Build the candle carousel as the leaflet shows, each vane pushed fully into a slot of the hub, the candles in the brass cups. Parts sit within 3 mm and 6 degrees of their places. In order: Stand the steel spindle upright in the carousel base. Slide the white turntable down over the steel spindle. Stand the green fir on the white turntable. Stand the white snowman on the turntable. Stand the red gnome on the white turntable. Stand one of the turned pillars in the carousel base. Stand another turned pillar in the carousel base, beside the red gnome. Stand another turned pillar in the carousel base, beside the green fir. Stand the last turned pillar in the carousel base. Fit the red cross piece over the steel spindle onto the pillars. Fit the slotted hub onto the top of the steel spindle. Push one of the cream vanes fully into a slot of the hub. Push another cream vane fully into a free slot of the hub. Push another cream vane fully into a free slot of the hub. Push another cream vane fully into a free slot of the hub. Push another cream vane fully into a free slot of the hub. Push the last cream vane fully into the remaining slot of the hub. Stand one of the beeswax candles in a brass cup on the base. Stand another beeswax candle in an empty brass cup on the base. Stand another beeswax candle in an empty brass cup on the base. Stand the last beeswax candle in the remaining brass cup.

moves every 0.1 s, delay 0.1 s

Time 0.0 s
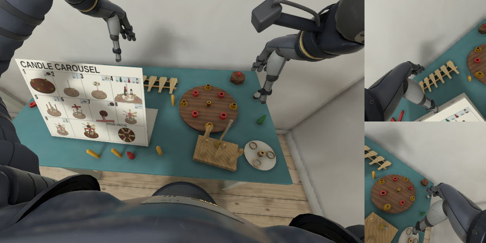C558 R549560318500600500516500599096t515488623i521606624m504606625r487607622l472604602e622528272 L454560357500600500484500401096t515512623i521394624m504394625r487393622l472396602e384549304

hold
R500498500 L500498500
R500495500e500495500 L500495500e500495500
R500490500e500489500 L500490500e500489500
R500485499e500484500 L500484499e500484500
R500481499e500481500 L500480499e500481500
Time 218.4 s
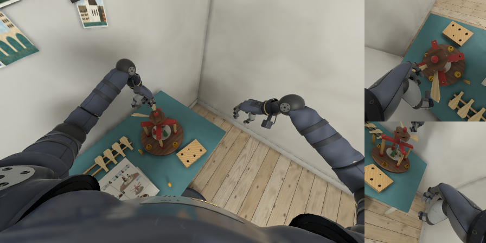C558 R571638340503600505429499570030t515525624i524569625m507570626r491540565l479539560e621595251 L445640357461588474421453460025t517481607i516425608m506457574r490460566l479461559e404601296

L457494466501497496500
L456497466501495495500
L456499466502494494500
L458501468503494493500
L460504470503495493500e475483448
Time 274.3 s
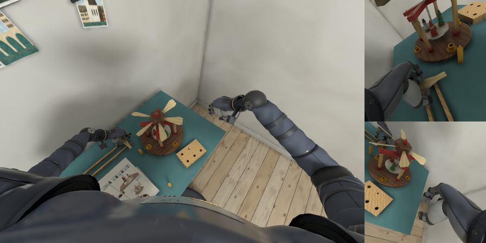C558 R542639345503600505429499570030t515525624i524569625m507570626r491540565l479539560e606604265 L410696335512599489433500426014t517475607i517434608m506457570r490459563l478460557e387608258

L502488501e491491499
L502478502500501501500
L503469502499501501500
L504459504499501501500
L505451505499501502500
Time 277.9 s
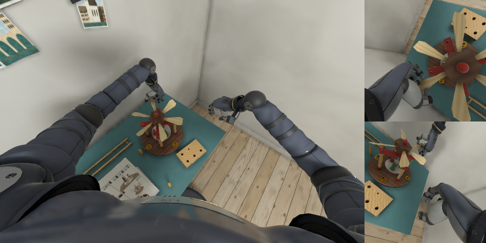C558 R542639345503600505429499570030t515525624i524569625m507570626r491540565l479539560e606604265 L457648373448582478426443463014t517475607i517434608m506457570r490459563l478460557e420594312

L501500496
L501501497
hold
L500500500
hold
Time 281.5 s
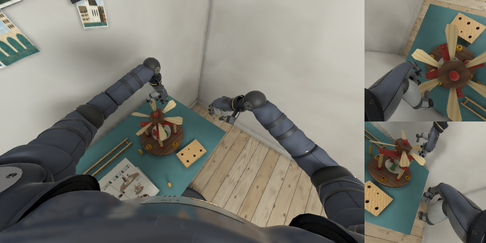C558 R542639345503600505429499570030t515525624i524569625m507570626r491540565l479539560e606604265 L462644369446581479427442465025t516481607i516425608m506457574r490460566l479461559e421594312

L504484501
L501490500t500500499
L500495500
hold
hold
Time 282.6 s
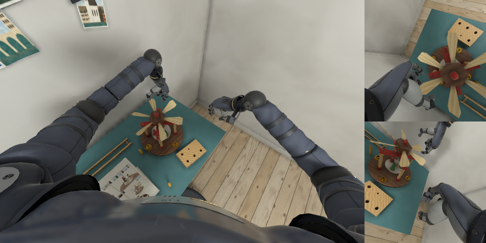C558 R542639345503600505429499570030t515525624i524569625m507570626r491540565l479539560e606604265 L464637370446581479427442465049t519495622i514405625m506457574r490460566l479461559e422591314

Lt498511500i501494499
Lt498504500
Lt498502500
hold
hold
hold
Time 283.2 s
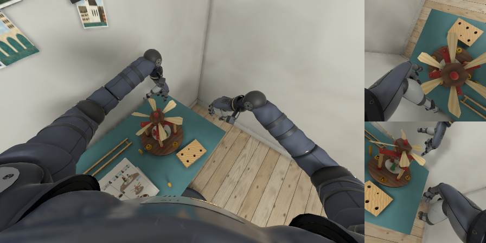C558 R542639345503600505429499570030t515525624i524569625m507570626r491540565l479539560e606604265 L464637370446581479427442465071t515512623i515395624m506457574r490460566l479461559e422591314

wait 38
L500499500t500497501i500502501
L500494501t500487502i500515502
L499488501499500499500t500487501i500516501
L497478501498499496500t500488500i500513500
L494470501497498494500t500491499i500510499
L488464498496497491500t500488500i500513500
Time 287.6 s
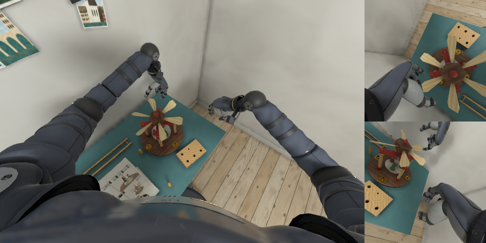C558 R542639345503600505429499570030t515525624i524569625m507570626r491540565l479539560e606604265 L463629370449583477425444465048t515497625i515412625m506457574r490460566l479461559e421590315

L481463492495495489500t500486500i500513500
L474472486493494487500t500488500i500512500e466490491
L470484480492494485500t500490500i500504500e460493484
L467494477492494484500t500491500i500504500
L466502475492494484500t500500499i500503500
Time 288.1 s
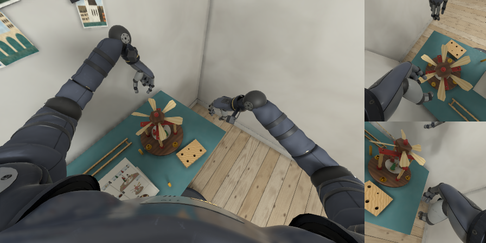C558 R542639345503600505429499570030t515525624i524569625m507570626r491540565l479539560e606604265 L451615363472589464417459463022t515479624i515428625m506457574r490460566l479461559e407585311

L466507473492494484500t501489497i501516496m500500498r500500498l500500499
L466510473492494485500t500497500i500502500m500499500r500500501l501500500
L467515472492494485500t501486497i501510497m500500498r500500499l500500499
L469520472492494484500t499503501i499494502m500500501r500500501l500500501
L471527471492494484500
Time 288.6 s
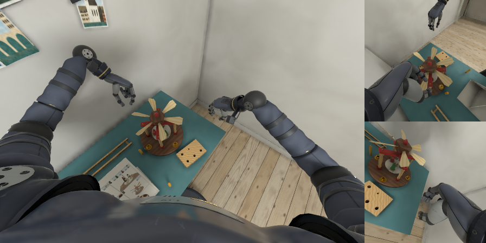C558 R542639345503600505429499570030t515525624i524569625m507570626r491540565l479539560e606604265 L434621348504586450412479458005t516468622i516439623m506457573r490460565l479461559e389589293

L474533471492494485500t499507502
L481540473493495487500
L488545476494496489500
L495548480495497492500
L500550484496498494500
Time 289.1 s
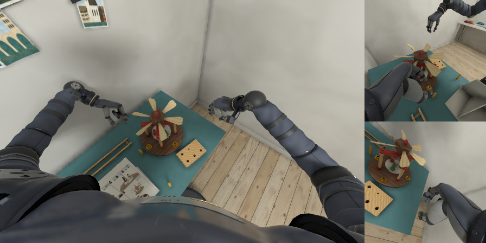C558 R542639345503600505429499570030t515525624i524569625m507570626r491540565l479539560e606604265 L425641333530575441413496451015t515475624i515432625m507457574r490460566l479461560e382596275

L505551487498499496500
L509551489499499497500
L512550491
L513548493
L513542495500500500500
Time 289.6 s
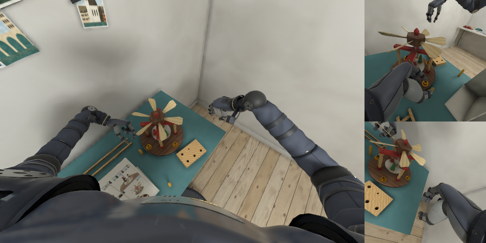C558 R542639345503600505429499570030t515525624i524569625m507570626r491540565l479539560e606604265 L429669327536571439414500449015t515475624i515432625m507457574r490460566l479461560e391607273

L511534497
L508524498
L505514498
L502506499
hold
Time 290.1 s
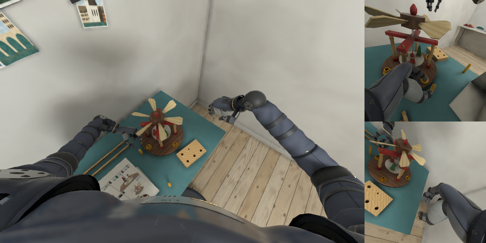C558 R542639345503600505429499570030t515525624i524569625m507570626r491540565l479539560e606604265 L434683325536570439414500449015t515475624i515432625m507457574r490460566l479461560e400612277

hold
hold
L502503497
L504507494
L506511490
L507513489
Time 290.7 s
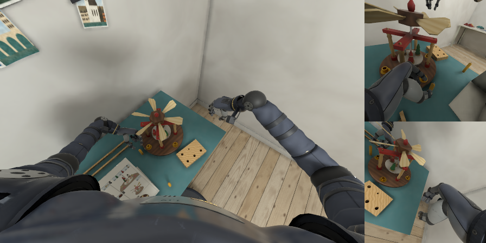C558 R542639345503600505429499570030t515525624i524569625m507570626r491540565l479539560e606604265 L434685323536571439414500449015t515475624i515432625m507457574r490460566l479461560e401613276

L506512490
L504509492
L502505496
hold
hold
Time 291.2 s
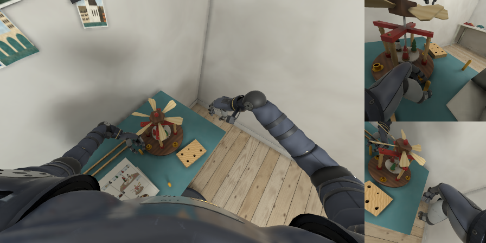C558 R542639345503600505429499570030t515525624i524569625m507570626r491540565l479539560e606604265 L437690319536571439414500449015t515475624i515432625m507457574r490460566l479461560e402615274

Lt500495500i500504500
Lt500494500i500505500
Li500505500
Lt500495500i500505500
Lt500496500i500505500
Lt500496500i500505500
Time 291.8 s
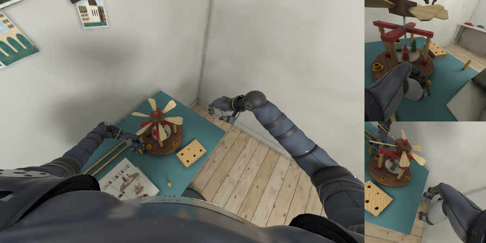C558 R542639345503600505429499570030t515525624i524569625m507570626r491540565l479539560e606604265 L437690319536571439414500449006t515469624i515438626m507457574r490460566l479461560e402615274

Lt500496500i501506500
Lt501497499i501504499
Lt501496498i501504498m500500498r500500498l500500498
Lm500500497r500500497
L500499500m500500497r500500497l501500497
